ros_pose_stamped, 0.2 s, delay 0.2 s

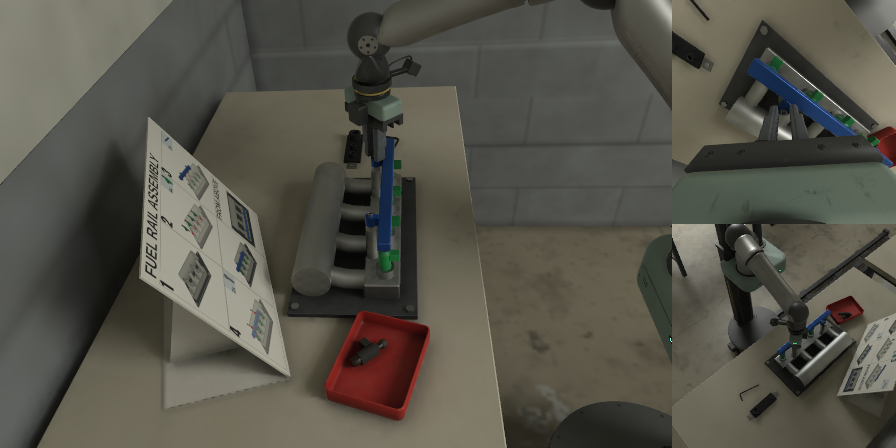R 604 -216 145, 0 0 -100, -67 74 0, 16. Camera 542 708 729, 12 -77 -63, -99 -10 -8
pose: {position: {x: 0.6039, y: -0.2163, z: 0.1454}, orientation: {x: 0.359, y: -0.933, z: -0.001, w: 0.001}}
gripper: {position: 0.0157}

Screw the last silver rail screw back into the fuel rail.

pose: {position: {x: 0.6038, y: -0.2158, z: 0.1452}, orientation: {x: 0.745, y: -0.667, z: -0.001, w: 0.001}}
